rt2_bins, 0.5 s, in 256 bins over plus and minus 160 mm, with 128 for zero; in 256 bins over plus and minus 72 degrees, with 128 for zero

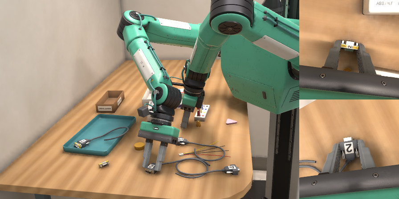R 613 103 18, 46 29 -84, 52 -85 -1, 32. L 367 -94 14, 18 -17 -97, -68 -73 0, 30. Base. Camera 1000 885 557, -42 -83 -36, -88 47 -7

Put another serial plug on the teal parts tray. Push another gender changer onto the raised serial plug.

0 125 127 134 128 128 128 203 129 128 135 128 128 128 208 128 128 128
